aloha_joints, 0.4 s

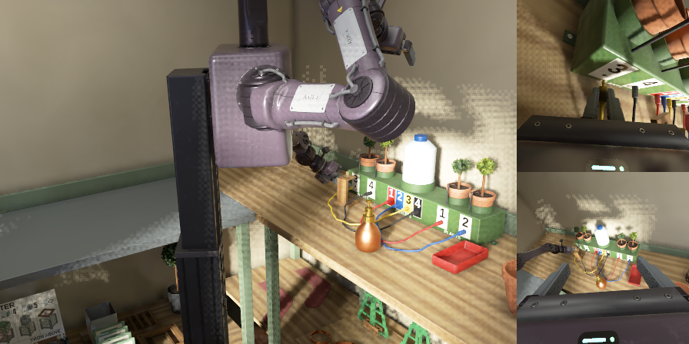R joints 96 59 -40 139 -68 15 -44, 363 -24 623, 43 75 -50, 83 -55 -10, 110. L joints -15 55 4 46 -30 28 -98, 401 664 45, 77 -5 -63, 42 -71 57, 12. Torso joints 825. Base. Camera 49 -1255 758, 0 95 -32, 100 -1 -4
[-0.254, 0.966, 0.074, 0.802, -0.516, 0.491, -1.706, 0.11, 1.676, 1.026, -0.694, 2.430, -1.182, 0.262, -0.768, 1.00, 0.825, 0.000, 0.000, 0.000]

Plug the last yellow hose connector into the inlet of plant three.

[-0.180, 0.972, 0.017, 0.750, -0.526, 0.499, -1.712, 0.00, 1.676, 1.025, -0.694, 2.430, -1.182, 0.262, -0.768, 1.00, 0.825, 0.000, 0.000, 0.000]
